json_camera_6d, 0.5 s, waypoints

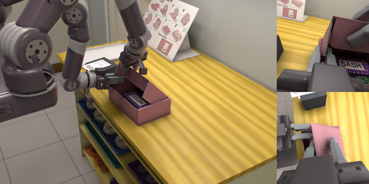R -35 -92 1303, -17 44 88, 84 -40 36, 37. L -77 -58 1366, 84 -8 53, 51 44 -74, 17. Base. Camera 737, -1 -86 -51
{"right": {"position": [-0.035, -0.092, 1.303], "rotation": [-0.508, -0.806, 0.302, 0.845, -0.399, 0.357], "gripper": 0.037}, "left": {"position": [-0.077, -0.058, 1.366], "rotation": [0.176, -0.897, -0.406, 0.507, 0.436, -0.743], "gripper": 0.017}, "base": [0.000, 0.000, 0.000]}

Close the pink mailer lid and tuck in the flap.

{"right": {"position": [-0.034, -0.091, 1.305], "rotation": [-0.506, -0.807, 0.304, 0.846, -0.396, 0.357], "gripper": 0.036}, "left": {"position": [-0.105, -0.057, 1.351], "rotation": [0.244, -0.891, -0.383, 0.455, 0.454, -0.766], "gripper": 0.017}, "base": [0.000, 0.000, 0.000]}
